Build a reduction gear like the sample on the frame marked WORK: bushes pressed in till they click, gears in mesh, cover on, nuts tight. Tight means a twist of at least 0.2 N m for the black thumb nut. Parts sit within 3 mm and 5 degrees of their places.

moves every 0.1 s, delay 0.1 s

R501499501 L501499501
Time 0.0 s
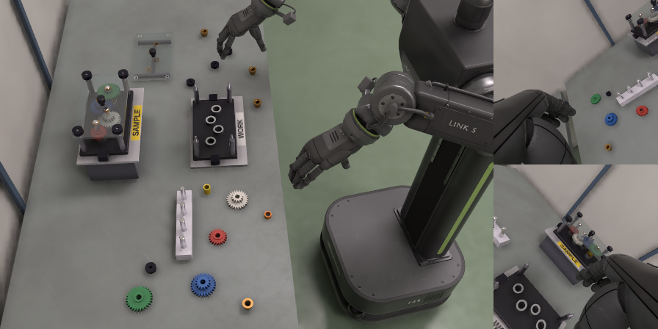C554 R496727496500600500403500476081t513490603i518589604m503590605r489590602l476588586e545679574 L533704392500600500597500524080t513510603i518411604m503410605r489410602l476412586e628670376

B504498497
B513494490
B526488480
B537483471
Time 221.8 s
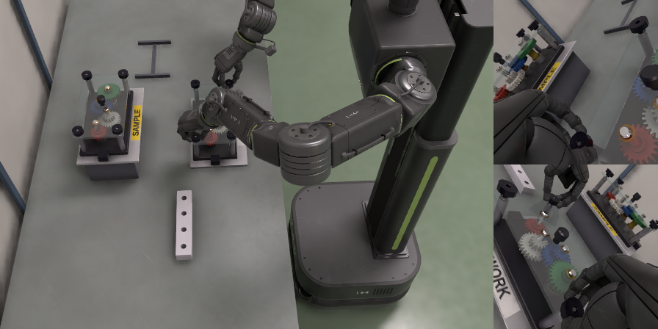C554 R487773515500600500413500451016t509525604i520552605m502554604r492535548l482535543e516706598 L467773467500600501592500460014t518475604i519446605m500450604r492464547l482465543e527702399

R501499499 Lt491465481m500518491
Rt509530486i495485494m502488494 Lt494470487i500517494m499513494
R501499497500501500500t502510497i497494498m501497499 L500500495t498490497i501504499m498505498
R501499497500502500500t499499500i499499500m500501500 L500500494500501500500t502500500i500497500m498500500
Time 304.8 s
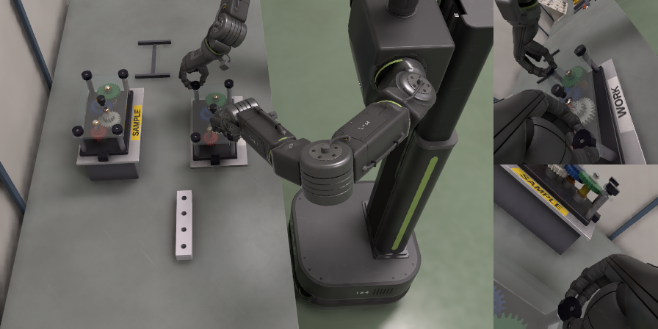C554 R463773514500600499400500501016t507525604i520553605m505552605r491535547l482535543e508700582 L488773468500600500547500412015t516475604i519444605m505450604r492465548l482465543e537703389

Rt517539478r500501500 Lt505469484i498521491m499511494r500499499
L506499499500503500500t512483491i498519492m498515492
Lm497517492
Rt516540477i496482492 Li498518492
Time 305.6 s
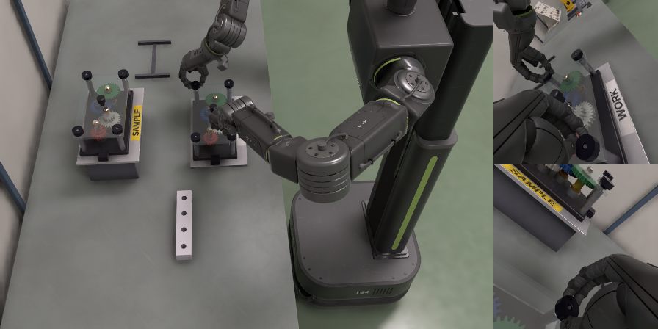C554 R463773515500600499400500506016t509524604i522553604m509552604r491536547l482535543e507700581 L488773470500600501542501409000t504455597i523452604m505453605r492464547l482465543e536703390

R501499496500502500500t499499500i499501500m500501500 L505500495499502500500t506520507i499493500m500491500r500502507l501502506
R502499496500503500500t500499500i500502500m501501500 Lt505527507i503488500m500486500r500501505
Rt502499500i500502500m501502499 L505500496500502499500t506533508i502487501l500501503
Rt502499499i500503500m501502499 L505501497500502499500t508537508r500500502l500500501
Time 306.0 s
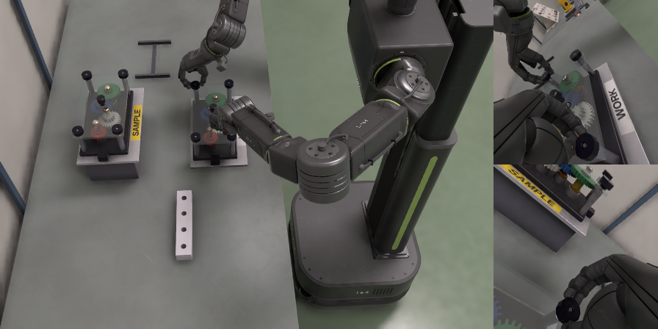C554 R463773514500600499400500508020t507521604i522554605m509554605r491536547l482535543e507700580 L488773470499600500540500408000t504456596i520445605m505446605r492466552l482467548e536703390

Rt504493499i500508500m500508499r500498502l500499503 L505503497500503499500t512538506i501497500l500500502
Rt504494500i499507501m497508500r500498503 Lt517535504i500501500r500500502
Rt503497501i499504501m497507500r500498505l501498505 L500502499500502500500t508508501
Rm497501501r500500504l500500503 L500500501500502500500t500491500r500500501
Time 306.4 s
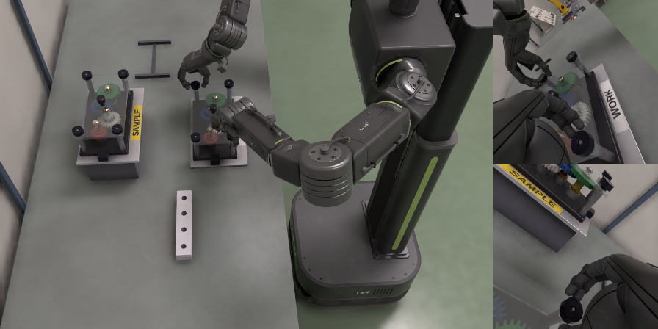C554 R463773513500600499400500509034t511515604i521562605m508562605r492534549l482534545e507700579 L489773468500600500537500407047t516497604i520438605m505438605r492466555l482467550e536704390

Ri499499500r500500503 L501499501500502500500t496486500
Rt501501500l500500501 Lt496489500
Ri499500500r500500502l500500501
hold
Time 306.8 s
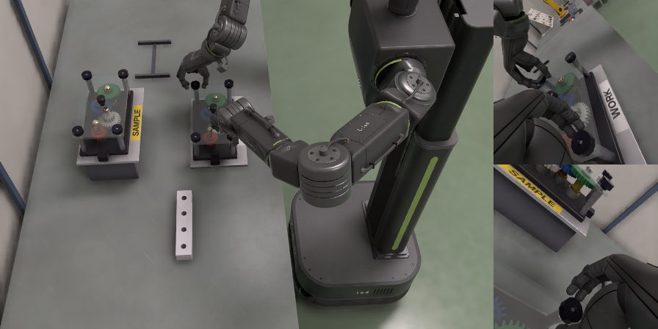C554 R463773513500600499400500509033t512516605i520561606m506562605r492534553l482534548e507700580 L489773469500600500535500406035t513486604i520438605m505438605r492466555l482467550e536704390

Rr500500502l500500501
L501500501
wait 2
R501499501500484500500 L501500500499483500500
R501499500500468500500 L502500500499466500500e502493500
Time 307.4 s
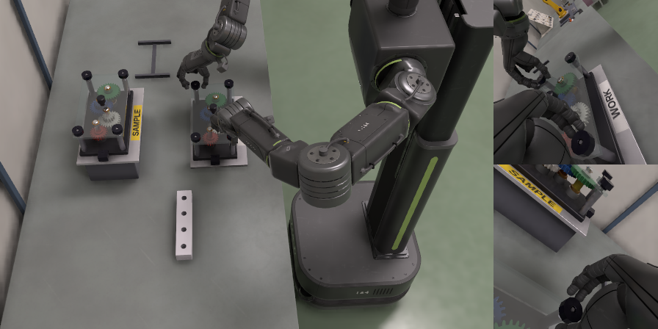C554 R463773513500600499400500509033t512517604i520562606m506562605r492534555l481534549e507700580 L489773469500600500536500407032t513483605i520438605m505438605r492466555l482467550e536704390

R501499501500455500500 L502500501499452500500
R501499501500452501500e513498525 L501499502500449501500
R500499501499463501500 L499499501501460502500
hold
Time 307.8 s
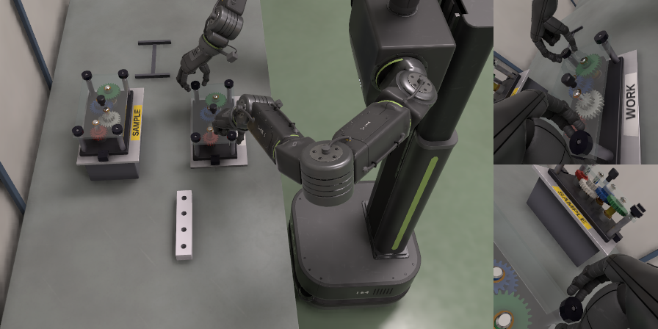C554 R463773513501600500407501462033t512517604i520562606m506562605r492534555l482534549e510700587 L490773469501600499576498435032t512483605i520439605m505438605r492466555l482467550e537703389

L499499500501490501500
R501499500
hold
hold
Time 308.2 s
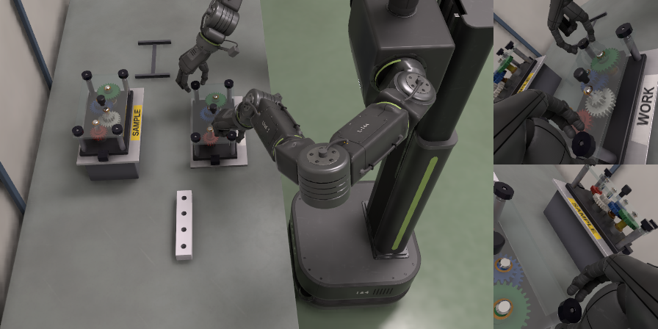C554 R463773513500600499413500451033t512517604i520562606m506562605r492534555l482534549e512700589 L489773469500600500584500446032t512483605i520439605m505438605r492466555l482467550e536705390

R501500501t500505500i500494500m499495500l501499501 L502499501t500496500i500505500m500504500
R502500502500499500500 L503499501
Rt500505500i500494500m500495500 Lt500496500i500506500m500504500
Rt500505500i500494500m500495500 Lt500495500i500506500m500504500
Rm500495500 Lt500495500i500506500m500504500
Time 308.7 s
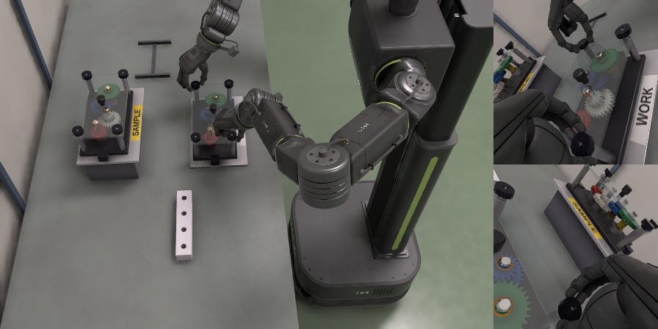C554 R463773514500600499413500451023t513521605i520556606m505558605r492534555l482533550e512700590 L489773469500600500584500446025t513480605i520443605m505442605r492466555l482467550e536705390

Rt500499500i500499500m500497500 Lt500495500i500501500m500504500
R501500500500501500500t501513496i499492497m500494497r500500499l500500499 Lt500500499m500505500
Rt503526489i498485494m500488494r500500497l500500498 L502500500500501500500t501492498i499507498m500503499
R502499500500505500500t503531486i497483493m499486493 L501500500500506501500t502479493i498514496m500508496r500500498l500500498
